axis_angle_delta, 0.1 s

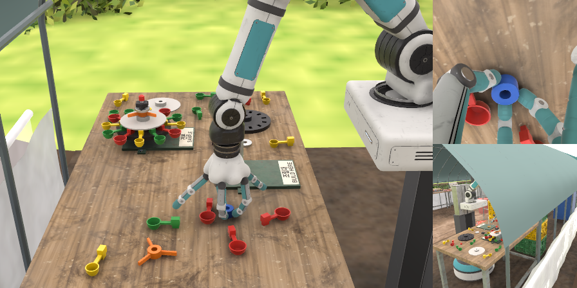R 464 89 19, 0 0 -100, -36 93 0, 28, tips 0 -21 147, 111 -36 131, 13 18 147, -13 18 147, -113 -37 129. Base. Camera 491 1125 722, 0 -89 -46, -100 1 -1

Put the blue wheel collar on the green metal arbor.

position: 0.0 -0.1 0.4; gripper: 1.2; thumb: 0.0 0.7 -0.3; index: 0.1 0.0 0.0; middle: -0.4 -0.5 -0.3; ring: 0.4 -0.5 -0.3; little: 0.2 0.0 0.2
